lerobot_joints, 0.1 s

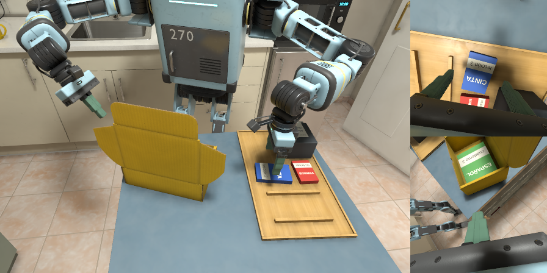R joints 93 52 -89 97 111 -63 -43, 480 -186 156, 0 55 -83, 98 -14 -10, 0. L joints 76 60 -73 101 77 -88 -36, 448 351 84, 0 0 -100, -97 -24 0, 96. Torso joints 503. Base. Camera 1023 279 612, -74 -18 -64, -26 97 3
{"right_j1.pos": 93.2, "right_j2.pos": 52.2, "right_j3.pos": -88.5, "right_j4.pos": 96.8, "right_j5.pos": 110.9, "right_j6.pos": -63.4, "right_j7.pos": -42.5, "right_grip.pos": 0, "left_j1.pos": 76.0, "left_j2.pos": 59.9, "left_j3.pos": -72.8, "left_j4.pos": 101.4, "left_j5.pos": 77.0, "left_j6.pos": -87.7, "left_j7.pos": -36.4, "left_grip.pos": 87, "t1.pos": 502.6, "forward.pos": 0.0, "left.pos": 0.0, "turn_left.pos": 0.0}

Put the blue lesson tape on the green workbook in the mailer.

{"right_j1.pos": 93.2, "right_j2.pos": 52.2, "right_j3.pos": -88.5, "right_j4.pos": 96.8, "right_j5.pos": 111.0, "right_j6.pos": -63.4, "right_j7.pos": -42.6, "right_grip.pos": 0, "left_j1.pos": 75.5, "left_j2.pos": 61.4, "left_j3.pos": -72.7, "left_j4.pos": 101.4, "left_j5.pos": 77.3, "left_j6.pos": -87.0, "left_j7.pos": -41.0, "left_grip.pos": 87, "t1.pos": 502.6, "forward.pos": 0.1, "left.pos": 0.0, "turn_left.pos": 0.0}
